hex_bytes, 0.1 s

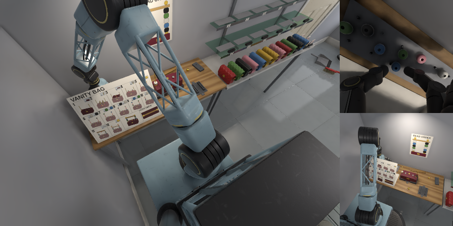R -413 752 547, 2 100 4, 51 -4 86, 34, tips 0 -30 176, 30 124 157, 0 27 178, -30 125 157. Camera 799, 0 86 51, 100 0 0

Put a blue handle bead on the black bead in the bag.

800801828800800800C6E800800800800800800800800800800800800
